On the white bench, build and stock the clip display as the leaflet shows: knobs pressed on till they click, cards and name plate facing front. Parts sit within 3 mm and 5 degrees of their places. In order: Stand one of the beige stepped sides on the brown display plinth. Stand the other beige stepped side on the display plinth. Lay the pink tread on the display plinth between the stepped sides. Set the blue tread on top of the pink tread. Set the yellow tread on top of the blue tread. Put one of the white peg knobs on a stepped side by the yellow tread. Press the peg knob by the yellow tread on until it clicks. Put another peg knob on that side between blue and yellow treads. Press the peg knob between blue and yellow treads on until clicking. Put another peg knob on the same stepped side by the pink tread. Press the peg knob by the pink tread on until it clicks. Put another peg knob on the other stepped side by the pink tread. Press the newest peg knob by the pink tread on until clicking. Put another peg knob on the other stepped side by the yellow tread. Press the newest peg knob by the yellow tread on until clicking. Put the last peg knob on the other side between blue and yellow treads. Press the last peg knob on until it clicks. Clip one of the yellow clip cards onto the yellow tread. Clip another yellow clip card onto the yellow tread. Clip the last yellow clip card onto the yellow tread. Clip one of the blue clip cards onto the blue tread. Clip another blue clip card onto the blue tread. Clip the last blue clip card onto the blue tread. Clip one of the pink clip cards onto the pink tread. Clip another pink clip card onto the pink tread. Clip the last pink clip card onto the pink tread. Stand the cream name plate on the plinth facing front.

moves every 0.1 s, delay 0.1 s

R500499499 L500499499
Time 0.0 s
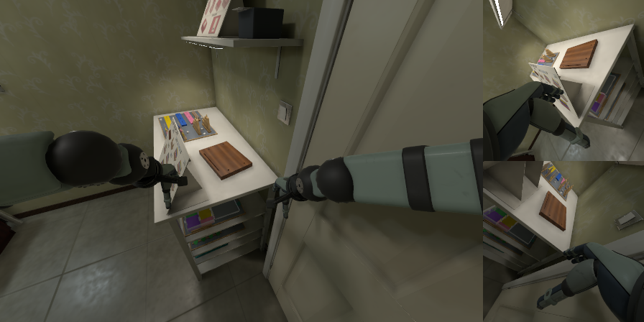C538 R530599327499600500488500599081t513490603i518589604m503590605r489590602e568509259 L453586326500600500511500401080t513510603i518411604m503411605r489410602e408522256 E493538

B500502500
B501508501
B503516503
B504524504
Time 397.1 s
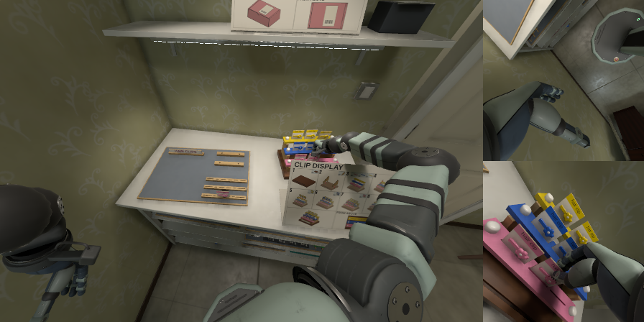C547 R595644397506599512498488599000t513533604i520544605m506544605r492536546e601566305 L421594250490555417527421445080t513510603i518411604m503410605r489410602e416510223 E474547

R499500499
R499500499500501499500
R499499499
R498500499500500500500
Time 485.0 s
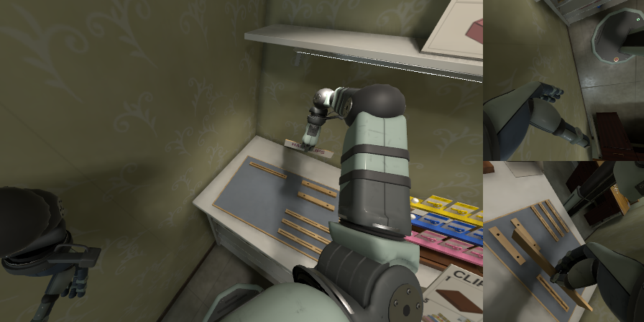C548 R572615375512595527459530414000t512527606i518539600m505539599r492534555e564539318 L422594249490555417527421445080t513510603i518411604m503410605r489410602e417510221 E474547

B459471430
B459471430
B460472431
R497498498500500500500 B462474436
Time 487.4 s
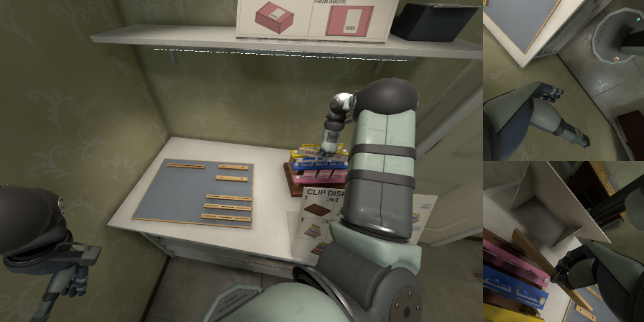C547 R588617362503596527482527405000t512527606i518539600m505539599r492534555e564536317 L421594250490555417527421445080t513510603i518411604m503410605r489410602e416510224 E474547

R529536477498487500500e492530518
R524543480498489500500e494537519
R517547485499492500500e495540517
R510548489500495500500e498542514
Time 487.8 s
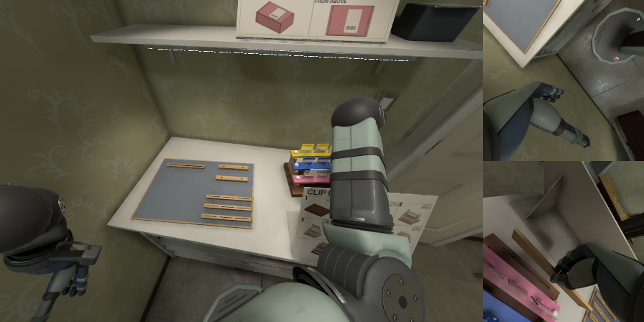C548 R599636353498597525498525403000t512527606i518539600m505539599r492534555e561551324 L421594250490555417527421445080t513510603i518411604m503410605r489410602e416510223 E474547

R505548493
R501545497
R499534499
R498522499e503521502
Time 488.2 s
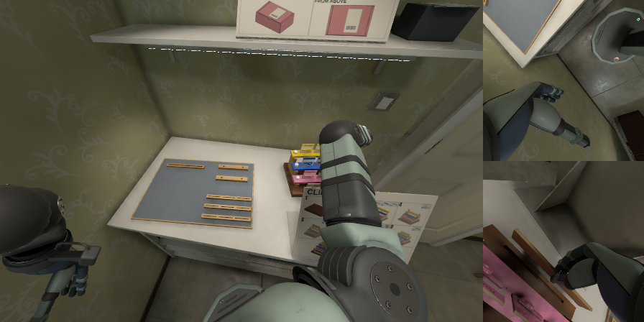C548 R600655352497597525500525403000t512527606i518539600m505539599r492534555e562566327 L421594250490555417527421445080t513510603i518411604m503410605r489410602e416510223 E474547

R499511498
hold
hold
hold
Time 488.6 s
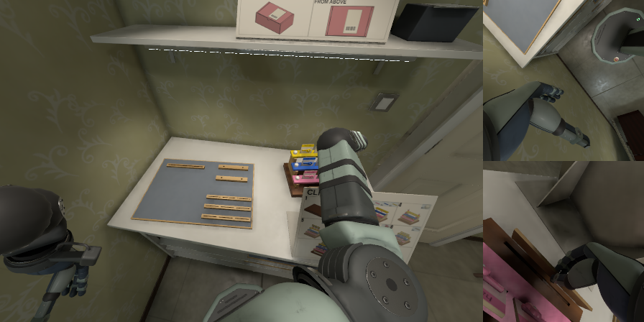C547 R600659352498597525500525403000t512527606i518539600m505539599r492534555e562569328 L421595250490555417527421445080t513510603i518411604m503410605r489410602e416510223 E474547

hold
hold
R499503501500499501500
R500508504499499502500
R501509504499500502500
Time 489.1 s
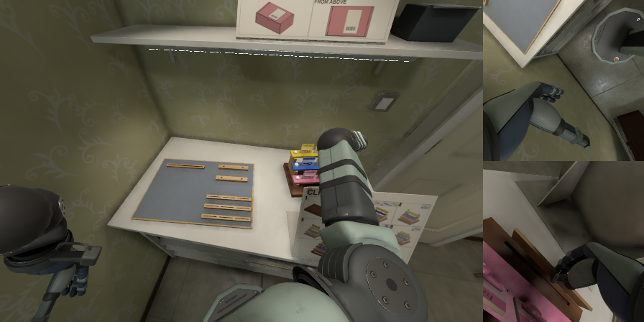C547 R600660353496597524500524403000t512527606i518539600m505539599r492534555e566571327 L421595250490555417527421445080t513510603i518411604m503410605r489410602e416510223 E474547

R501507503
R500503501
hold
hold
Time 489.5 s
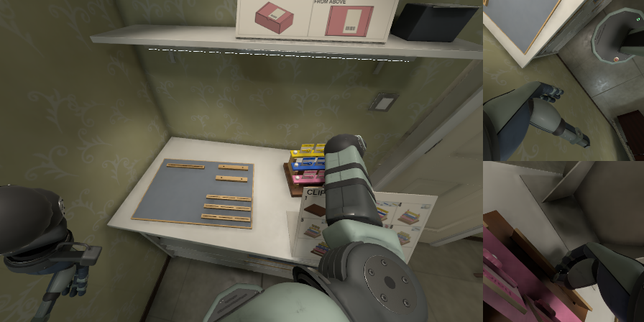C548 R600663355495597524500524403000t512527606i518539600m505539599r492534555e568573326 L421595250490555417527421445080t513510603i518411604m503410605r489410602e415510223 E474547

hold
R499499499
hold
hold
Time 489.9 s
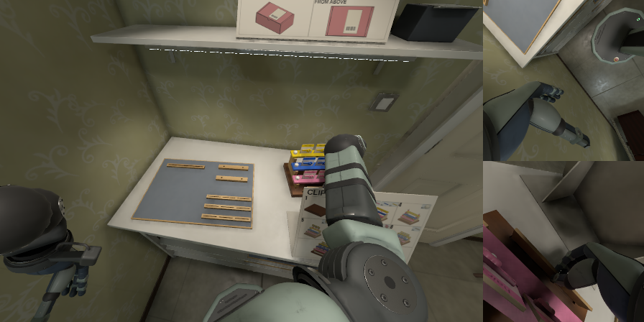C547 R600663355495597524500524403000t512527606i518539600m505539599r492534555e569574326 L421595250490555417527421445080t513510603i518411604m503410605r489410602e416510223 E474547

hold
R500500498
R500501498
R500501498501500500500
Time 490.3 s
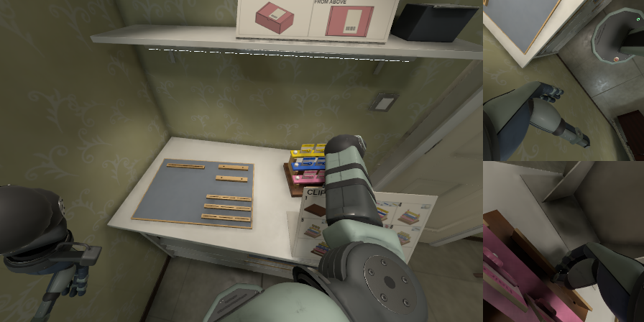C547 R601663355495597524500524403000t512527606i518539600m505539599r492534555e569574326 L421595250490555417527421445080t513510603i518411604m503410605r489410602e416510223 E474547

hold
R499500498
hold
R500500499
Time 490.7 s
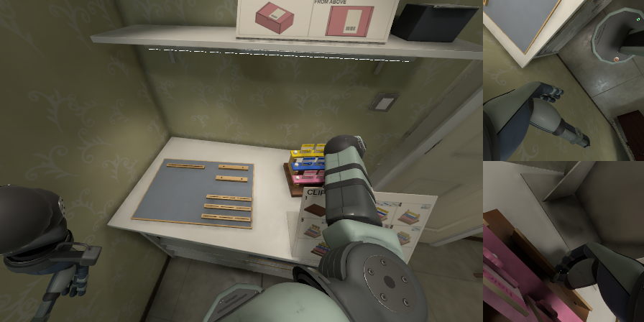C547 R601664355495597524500524403000t512527606i518539600m505539599r492534555e568574326 L421595250490555417527421445080t513510603i518411604m503410605r489410602e416510223 E474547

hold
R500500498
hold
hold
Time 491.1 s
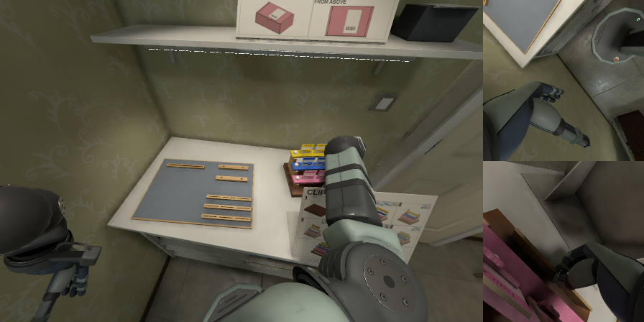C547 R601664355495597524500524403000t512527606i518539600m505539599r492534555e569575326 L421595250490555417527421445080t513510603i518411604m503410605r489410602e416510223 E474547

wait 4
R500499498
R500500498
R499500498500501499500
R499500499
R499500499500500499500
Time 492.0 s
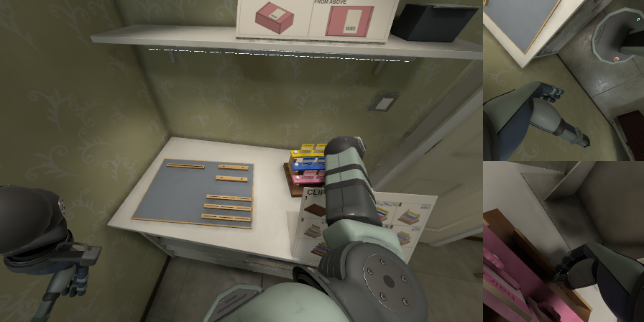C547 R601664355496597524499524403000t512527606i518539600m505539599r492534555e569575326 L421595250490555417527421445080t513510603i518411604m503410605r489410602e416510223 E474547

hold
R499500498499500499500
R499501498
R499501499500500499500
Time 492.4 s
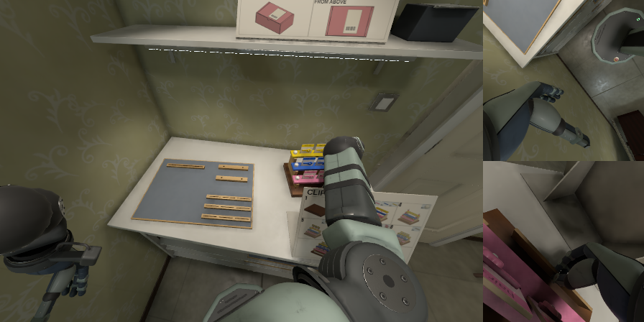C547 R601665355497597523500523403000t512527606i518539600m505539599r492534555e569576326 L421595250490555417527421445080t513510603i518411604m503410605r489410602e416510223 E474547

R499501499
R499501498
R499501498
hold
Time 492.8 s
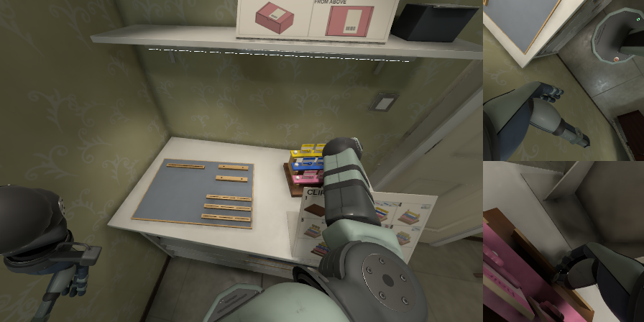C547 R601666355498597523500523403000t512527606i518539600m505539599r492534555e568576326 L421595250490555417527421445080t513510603i518411604m503410605r489410602e416510223 E474547

hold
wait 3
Rt499496499i500502501m500504503
Rt500498499i500503502m500505504
Rt501498499
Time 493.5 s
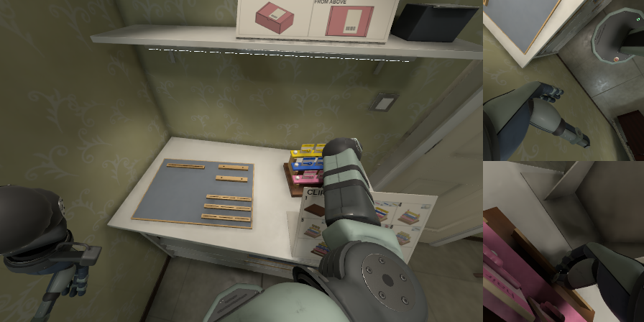C547 R601666355498597523500523403002t512525605i518539600m505540600r492534555e568576326 L421595250490555417527421445080t513510603i518411604m503410605r489410602e416510223 E474547

Rt501497498i501502501m500504502
Rt499493500i501501501m500502502
Rt498495500i500500501m500500501
Rt498499501
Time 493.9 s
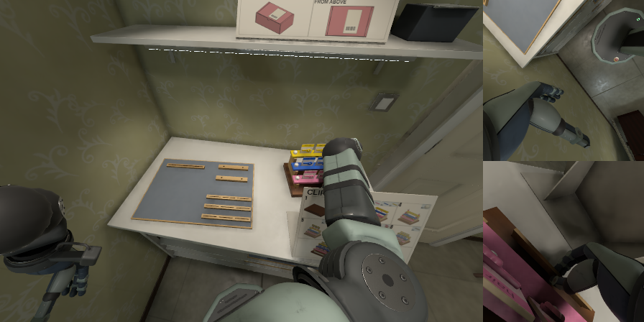C547 R601666355498597523500523403011t512521604i519542602m505545603r492534555e568576326 L421595250490555417527421445080t513510603i518411604m503410605r489410602e416510223 E474547

Rt499502500m499499500
Rt500503500i499501501m499499500
Rt500503500
hold
Ri500501501
R500498498
R500492498
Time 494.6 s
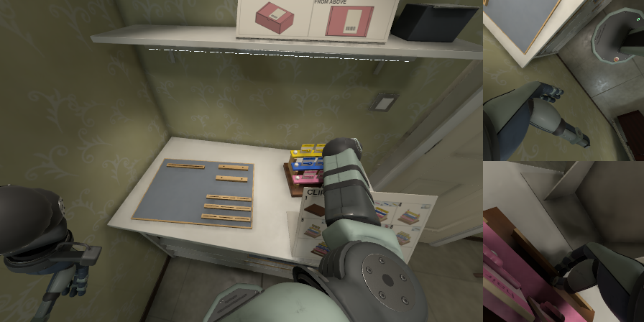C547 R601666355498597523500523403008t511523605i518543604m504544604r492534555e568576326 L421595250490555417527421445080t513510603i518411604m503410605r489410602e416510223 E474547

R499484499
R499477499
R499472498
R499465498
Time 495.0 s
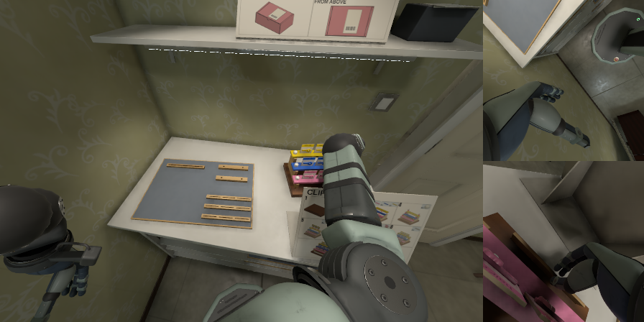C548 R601659355498597524500524403008t511523605i518544605m504544604r492534555e566570327 L421595250490555417527421445080t513510603i518411604m503410605r489410602e416510223 E474547

R500460498
R500466498
R499477498
R499488498
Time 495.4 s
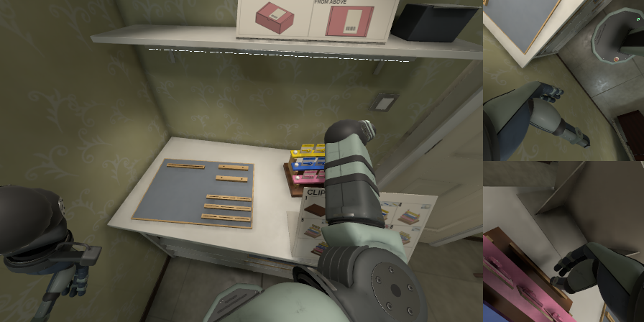C547 R601644355498597524500524403008t511523605i518544605m504544604r492534555e564560326 L421595250490555417527421445080t513510603i518411604m503410605r489410602e416510223 E474547

hold
R500499499
hold
R501497498t502504500i502508501m502508502
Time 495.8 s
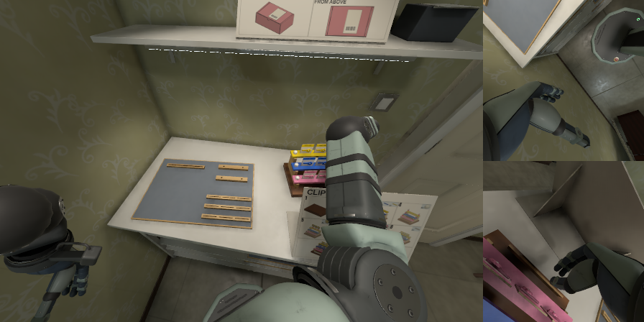C548 R601643355498597523500523403008t511523605i518544605m504544604r492534555e565560326 L421595250490555417527421445080t513510603i518411604m503410605r489410602e416510223 E474547

R507488496500502499500t502500500i502511501m502511502
R514477493500504499500t502496500i502514500m502514501
R521466490500507500500t501491500i501513500m501512500
R527460489499508500500t500489500i500512500m500512500
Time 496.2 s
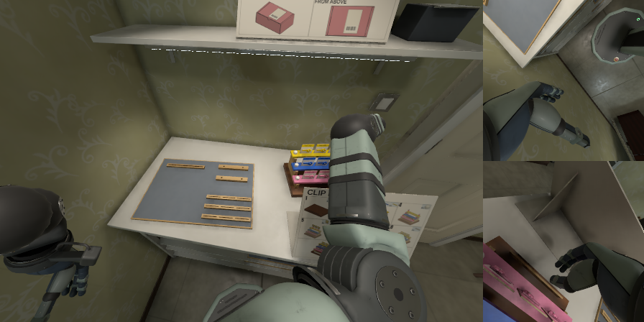C548 R606636354500597523496523403021t513522605i520555605m506556605r492534555e570554323 L421595250490555417527421445080t513510603i518411604m503410605r489410602e416510223 E474547

R531460488499509500500t500489500i500512500m500512500
R534463487499510500500t500488500i500511500m500512500
R538468486499511500500t500488500i500512500m500511500
R541475485499512499500t500490500i500509500m500509500
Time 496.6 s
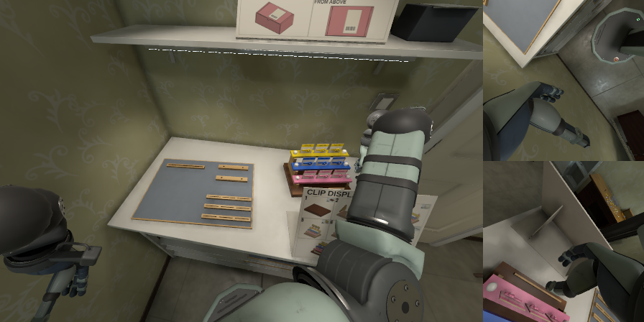C547 R620619349503598522482522404048t513509605i520570605m506570605r492534555e589549311 L421595250490555417527421445080t513510603i518411604m503410605r489410602e416510223 E474547

R541483485499512499500i500506500
R538490486499512500500
R530495488499509500500
R521498491499506499500
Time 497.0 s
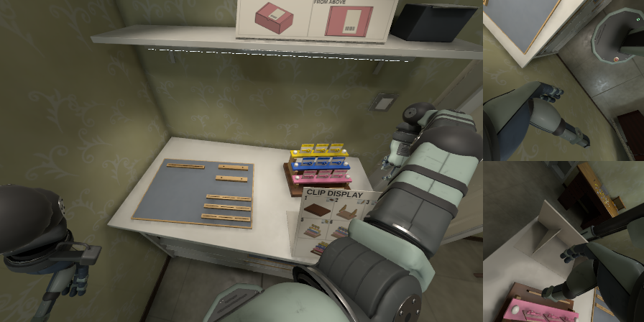C547 R638613343506598519465520409064t513501605i520577605m506577605r492534555e600555303 L421595250490555417527421445080t513510603i518411604m503410605r489410602e415510224 E474547

R511499495
R502499497500501499500
R499499498
hold
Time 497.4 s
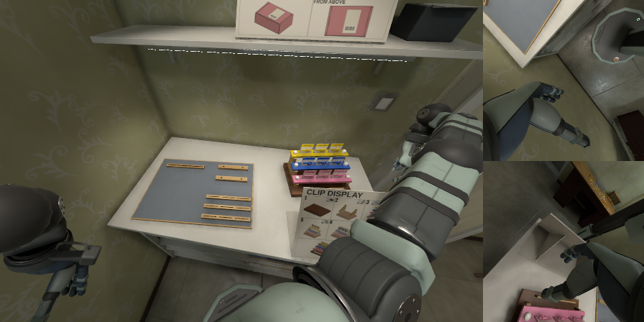C547 R642613342507598518461520410064t513501605i520577605m506577605r492534555e601558302 L421595250490555417527421445080t513510603i518411604m503410605r489410602e415510223 E474547

hold
hold
hold
hold
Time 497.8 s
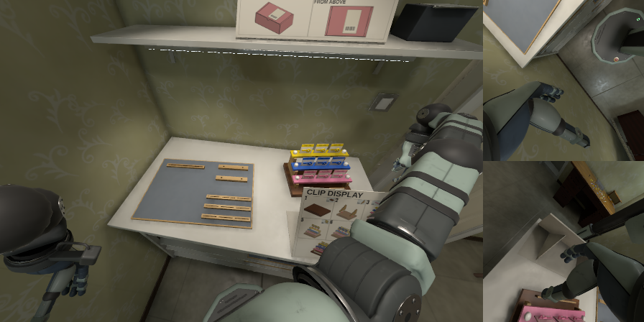C547 R642613342507598518461520410064t513501605i520577605m506577605r492534555e601558302 L421595250490555417527421445080t513510603i518411604m503410605r489410602e415510224 E474547

hold
hold
hold
hold
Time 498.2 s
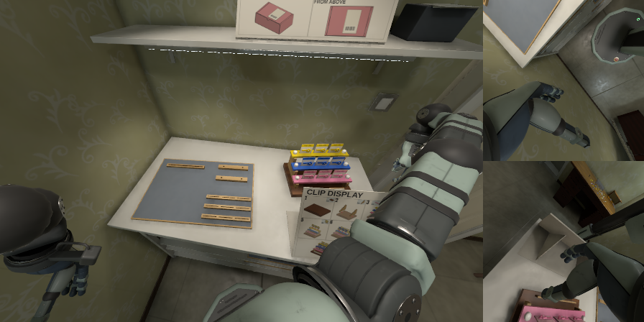C547 R642613342508598518461520410064t513501605i520577605m506577605r492534555e601558302 L421595250490555417527421445080t513510603i518411604m503410605r489410602e415510224 E474547

hold
hold
hold
hold
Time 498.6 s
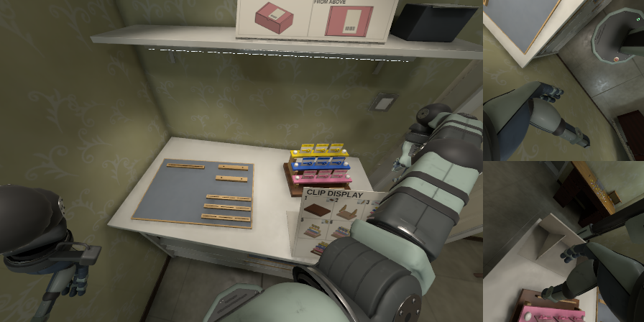C547 R642613342507598518461520410064t513501605i520577605m506577605r492534555e601558302 L421595250490555417527421445080t513510603i518411604m503410605r489410602e415510224 E474547

done
